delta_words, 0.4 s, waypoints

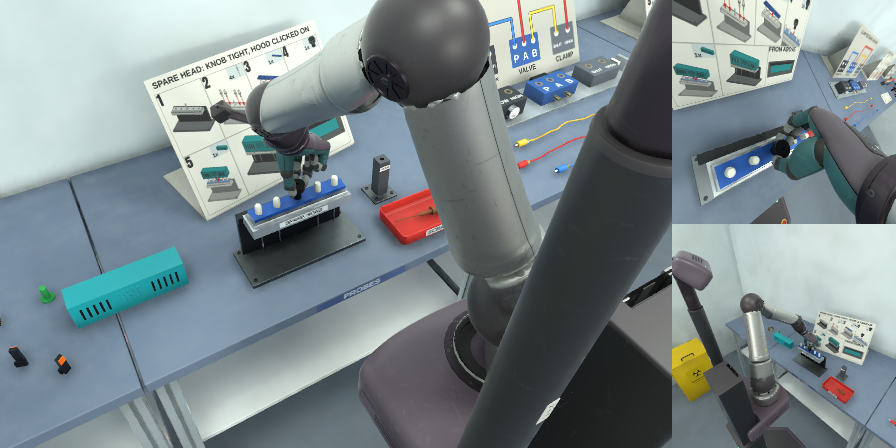R -66 627 721, -3 100 -9, 33 9 94, 22, tips 14 28 124, 24 64 125, 6 65 125, -10 43 56, -22 41 51. Base. Camera 1657, 1 71 70, 100 -1 0

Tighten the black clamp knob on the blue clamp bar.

R right 0 cw 62 close 15t501515496i499495499m500493498r500500500l500500500 B500500500
